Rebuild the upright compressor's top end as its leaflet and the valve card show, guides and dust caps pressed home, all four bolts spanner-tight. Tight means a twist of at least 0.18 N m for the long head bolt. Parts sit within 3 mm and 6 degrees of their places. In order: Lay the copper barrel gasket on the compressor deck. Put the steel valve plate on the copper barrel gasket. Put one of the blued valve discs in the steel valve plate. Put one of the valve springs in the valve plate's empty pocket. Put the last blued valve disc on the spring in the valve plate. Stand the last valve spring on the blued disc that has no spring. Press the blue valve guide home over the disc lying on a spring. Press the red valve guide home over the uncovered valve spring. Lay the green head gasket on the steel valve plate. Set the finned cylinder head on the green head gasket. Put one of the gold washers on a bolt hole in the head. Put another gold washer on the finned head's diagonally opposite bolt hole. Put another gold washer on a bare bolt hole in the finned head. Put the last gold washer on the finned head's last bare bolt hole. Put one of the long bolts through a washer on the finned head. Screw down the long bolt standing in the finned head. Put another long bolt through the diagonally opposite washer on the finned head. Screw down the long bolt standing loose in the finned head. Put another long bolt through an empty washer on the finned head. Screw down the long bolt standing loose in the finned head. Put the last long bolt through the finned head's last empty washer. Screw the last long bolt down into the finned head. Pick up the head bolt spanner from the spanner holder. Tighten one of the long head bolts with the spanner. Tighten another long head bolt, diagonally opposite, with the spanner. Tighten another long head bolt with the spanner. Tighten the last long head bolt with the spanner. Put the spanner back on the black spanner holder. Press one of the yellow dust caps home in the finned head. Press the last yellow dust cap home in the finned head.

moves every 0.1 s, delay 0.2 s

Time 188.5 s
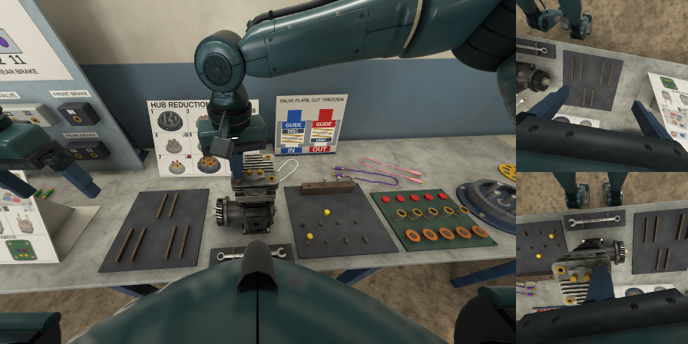C545 R487569316500600500408500460000e561502306 L410562298500600500400500500110e365535245 E500546

R500500500500442500500
R500500500500443500500e502512505
R500500500500443500500
R500500500501443500500
R500500500500443500500e501511504
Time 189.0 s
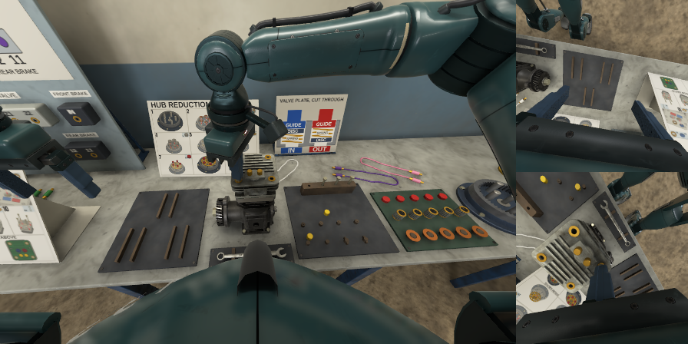C545 R487569316500600500489500401000e562509309 L410562298500600500400500500110e365535245 E500546

R500500500500442500500
R500501500500442500500
R500501500500442500500e501510503
R500500500500443500500
R500500500500443500500
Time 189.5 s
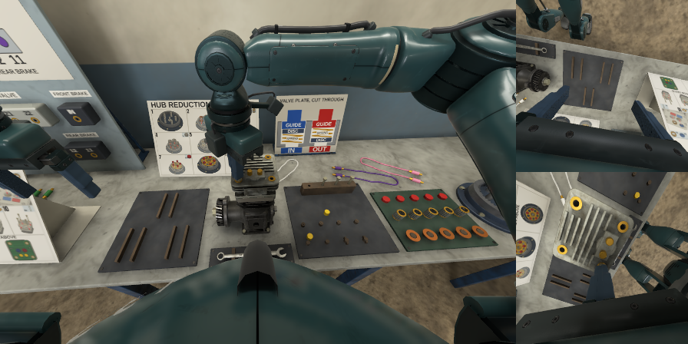C545 R488569316500600500574500433000e563514311 L410562298500600500400500500110e365535245 E500546

R500500500500442500500e499510503
R500500500500442500500
R499500499500443501500e499507502
R500501500500443501500
R500501501500446500500
